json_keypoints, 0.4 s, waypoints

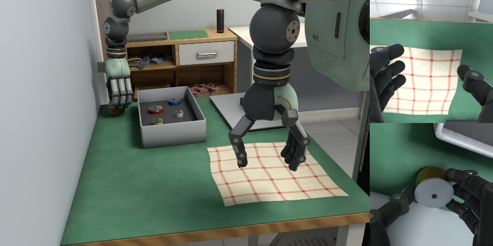R 711 -220 42, 12 5 -99, -43 90 0, 45, tips 0 -29 144, 23 26 145, 0 34 147, -23 26 146. L 395 339 112, 1 -1 -100, 100 -4 1, 69, tips 0 44 145, 23 -43 147, 0 -43 147, -23 -43 147. Base. Camera 592 906 449, -8 -91 -41, -99 11 -4
{"right": {"points": [697.1, -226.4, 161.1, 725.0, -249.7, 42.2, 697.1, -191.1, 41.9], "thumb": [0.0, -28.6, 143.9], "index": [23.0, 25.8, 145.4], "middle": [0.0, 34.0, 147.0], "ring": [-23.0, 26.3, 145.5]}, "left": {"points": [394.2, 340.1, 232.4, 439.3, 337.1, 112.6, 350.5, 340.7, 112.1], "thumb": [0.0, 43.9, 144.9], "index": [23.0, -42.7, 146.8], "middle": [0.0, -42.6, 146.6], "ring": [-23.0, -42.6, 146.7]}, "base": [0.0, 0.0, 0.000]}

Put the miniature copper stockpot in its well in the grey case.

{"right": {"points": [694.3, -222.5, 200.5, 724.0, -228.0, 81.6, 684.8, -194.9, 81.3], "thumb": [0.0, -28.7, 144.7], "index": [23.0, 28.2, 146.2], "middle": [0.0, 27.4, 146.0], "ring": [-23.0, 28.7, 145.9]}, "left": {"points": [393.9, 340.1, 232.5, 439.2, 337.1, 112.8, 349.9, 340.8, 112.2], "thumb": [0.0, 43.9, 144.8], "index": [23.0, -43.1, 146.8], "middle": [0.0, -42.2, 146.4], "ring": [-23.0, -43.0, 146.7]}}
